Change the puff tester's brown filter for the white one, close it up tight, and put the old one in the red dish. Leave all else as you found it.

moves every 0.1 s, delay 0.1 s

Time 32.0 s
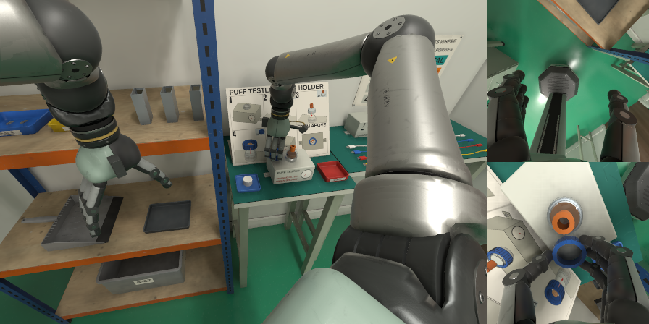C539 R532621410501600499469500405050t500468645i523526646m500536647r477525646e564521346 L444583321499600500574501568126t500576645i523426647m500426647r477426647e421500248

Rt500493500i500510500m500507500r500510500
R500498498i500512500m500505500r500513500
R500491498t500496500i500507500m500502500r500508500
R501482498m500498499
R501471498500500501500
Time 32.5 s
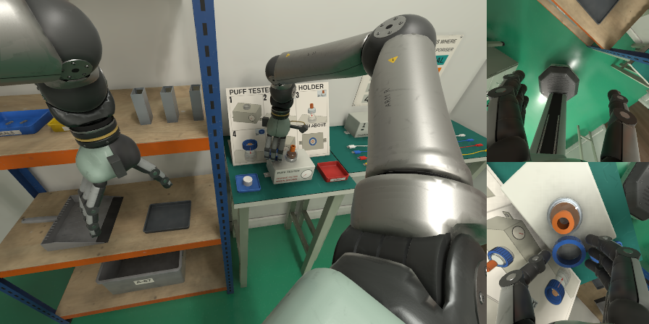C539 R532621410501600499469500405061t500462645i523536646m500541647r477535646e565520346 L444583320499600500574501568126t500576645i523426647m500426647r477426647e421500248

R501465497500499501500m500497500
R505469496500495500500m500497500
R510479495500491500500m500498500e504494495
R513489495500487500500
R516496495500484500500
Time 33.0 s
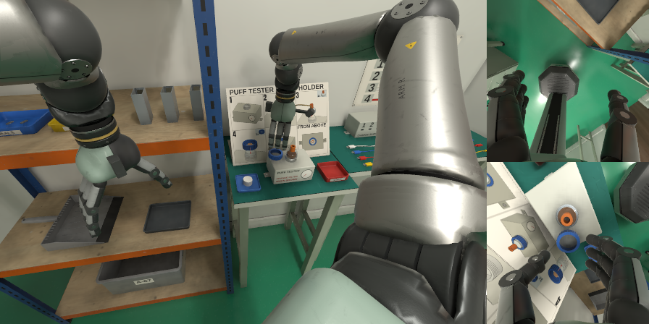C539 R533606409500600500474500403058t500462645i523537646m500537647r477536646e567514342 L444583321499600500574500568126t500576645i523426647m500426647r477426647e421500248

R516499494500484500500
R516500493500484500500
R516502493501484499500
R513506494501486499500
R509515496500491500500
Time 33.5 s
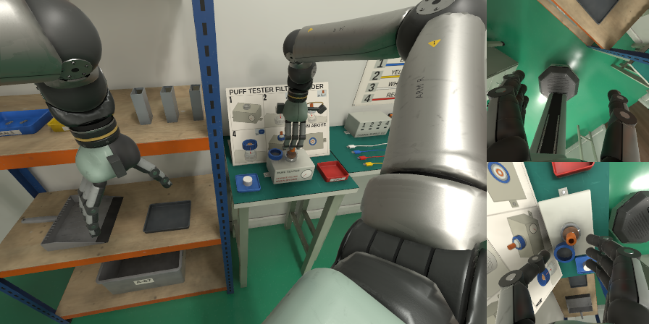C539 R542605407499600500504500400058t500462645i523537646m500537646r477536646e573513338 L444583321499600500574501568126t500576645i523426647m500426647r477426647e421500248

R505523498500495500500
R502524498
R500518498
R500508498
hold
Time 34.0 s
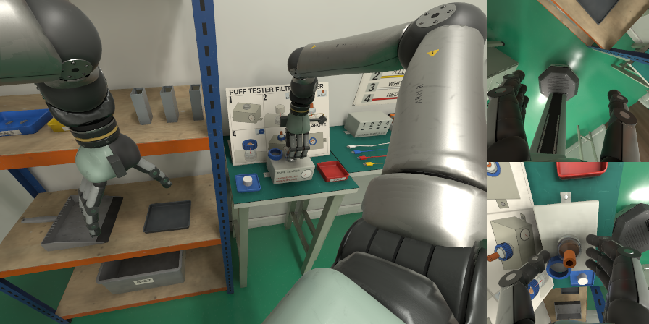C539 R545616405500600500516500401058t500462645i523537646m500537646r477536646e575517339 L444583320499600500574501568126t500576645i523426647m500426647r477426647e421500248

hold
hold
Rt500502500i500498500m500498500r500498500
R500499499500501500500t500505500i500495500m500495500r500495500
Rt500509500i500492500m500492500r500492500
Rt500511500i500490500m500490500r500490500
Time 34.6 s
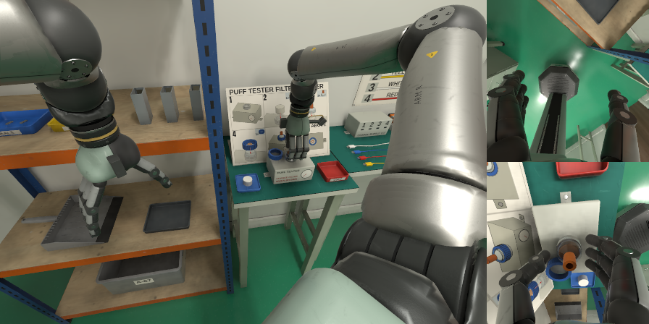C539 R545617405499600500515500401054t500463645i523535646m500535646r477535646e576518340 L444583321499600500574501568126t500576645i523426647m500426647r477426647e421500248

Rt500502500i500499500m500499500r500500501
Rt500505499i500498500m500498500r500498500
Rt500502500i500499500m500499500
Rt500505500i500495500m500495500r500494500
Rt500504500m500495500
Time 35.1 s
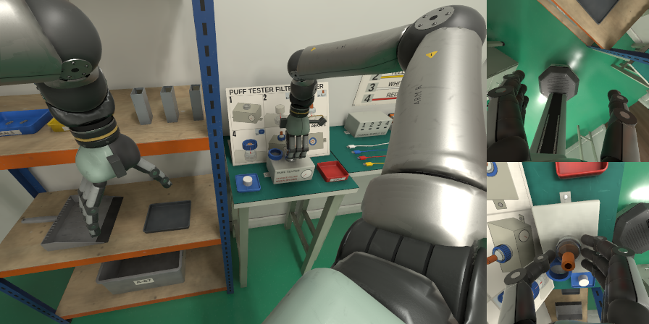C539 R545617405499600500515500401039t500472645i523528646m500529647r477528647e576518340 L444583321499600500574501568126t500576645i523426647m500426647r477426647e421500248

R500498498t500499500i500496500m500499500r500495500
R500491498500499500500t500503499i500501500m500499499r500500499
R501483499500498500500t500506498i500500499m500497499r500500499
R504483501500495500500
R507487504500491500500i500498500m500495499r500499500
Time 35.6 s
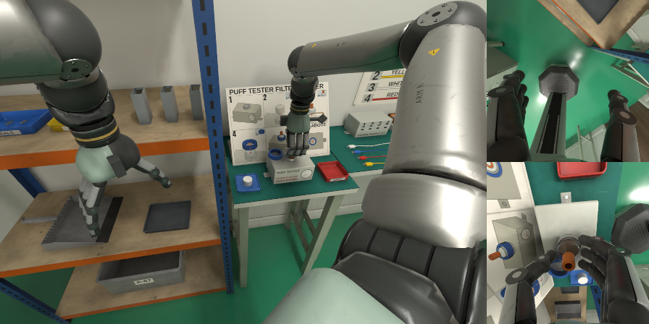C539 R545613406499600500516500401037t500474645i523525646m500528647r477524646e575516339 L444583320499600500574501568126t500576645i523426647m500426647r477426647e421500248

R511493507500487500500
R514497509500484499500
R514499509500483499500t500504500
R514499509501483500500m500494499
R513501509501484500500
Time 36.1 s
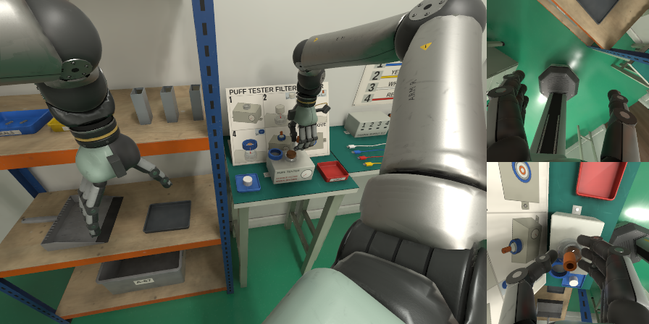C539 R551610410500600499538499407036t500475644i523523646m500528647r477523646e572514339 L444583321499600500574501568126t500576645i523426647m500426647r477426647e421500248

R512504507500486500500
R507514504500492500500
R503522501501496500500
R501521499
R500515499
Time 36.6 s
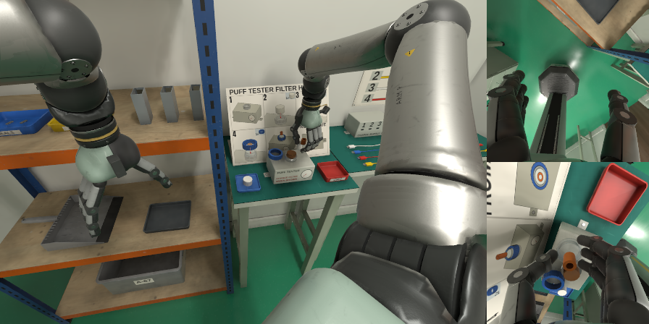C539 R557617414500600500559500419036t500475645i523523646m500528647r477523646e571516341 L444583321499600500574501568126t500576645i523426647m500426647r477426647e421500248

R499507498
hold
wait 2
Ri500499500m500495499r500499500
Rt500501500i500499500m500498500
Rt500499500i500501500m500501500r500501500
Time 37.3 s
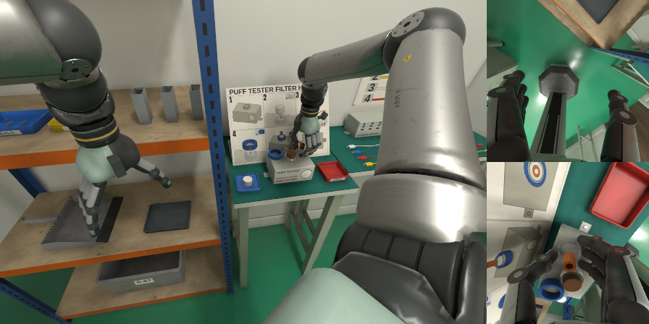C539 R556621414500600500559500419038t500474645i523523646m500529647r477523646e571518342 L444583321499600500574501568126t500576645i523426647m500426647r477426647e421500248

hold
Rt500499500i500502500m500501500r500502500
R501498499t500499500i500502500m500501500r500502500
R501490498t500496500i500504500m500503500r500504500
R500481498500500500500t500493500i500507500m500505500r500506500
R498473497500501500500r500506500
R497470495500503500500m500502500
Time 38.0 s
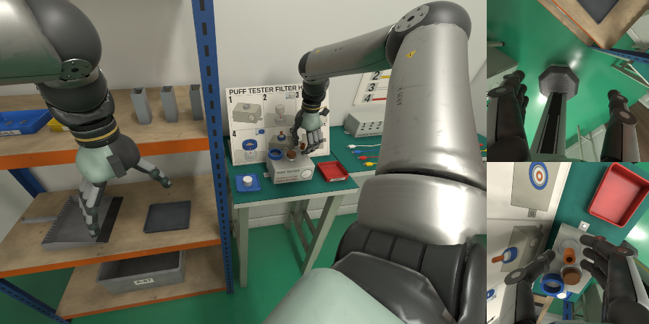C539 R557616414500600500559500419046t500469645i523528646m500533647r477528646e571517341 L444583320499600500574501568126t500576645i523426647m500426647r477426647e421500248

R494478493500508500500m500499500
R490489490499513500500m500498500
R487496488499516500500e503503501
R486498488500517500500
R486499488500517500500
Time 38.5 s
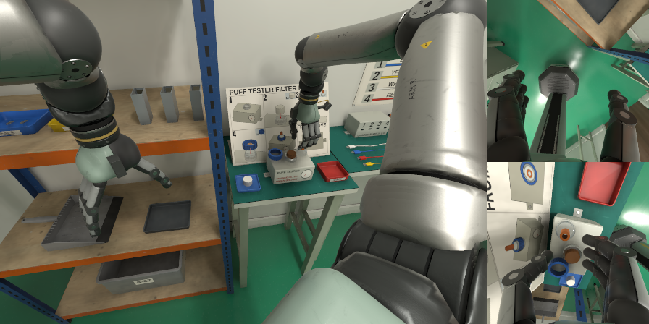C539 R552609410500600500540500408048t500467645i523531646m500532647r477531646e572513339 L444584321499600500574501568126t500576645i523426647m500426647r477426647e421500248

R486501488500516500500
R489508489500513500500
R492515492500509500500
R496518496500505500500
R499517498
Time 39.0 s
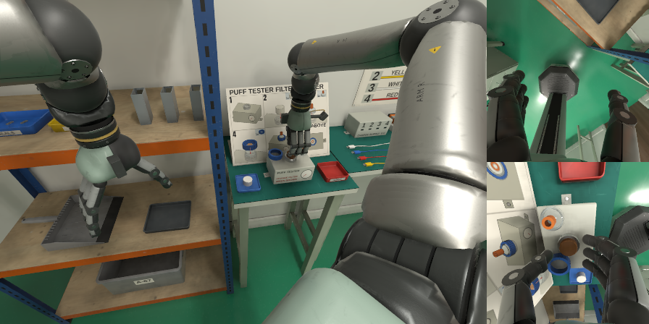C539 R546613405500600500517500401048t500467645i523531646m500532647r477531646e575515339 L444584321499600500574500568126t500576645i523426647m500426647r477426647e421500248

R500510498
R500502498
hold
hold
Rt500502500i500499501m500498500r500499501
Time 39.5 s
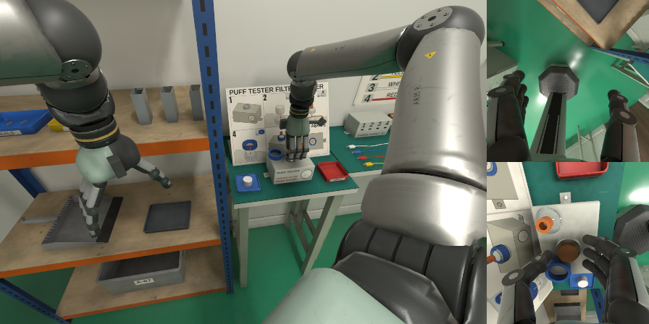C539 R545617405500600500516500401048t500467645i523531646m500532647r477531646e575518340 L444584321499600500574500568126t500576645i523426647m500426647r477426647e421500248

R500499499t500506500i500495501m500494500r500496501
R500499499500501500500t500509500i500492500m500491500r500492500
Rt500505500i500494500m500494500r500495500
Rt500505500i500494500m500494500r500494500
Rt500501500i500499500m500499500r500499500
Rt500504499i500498499m500498499r500498499
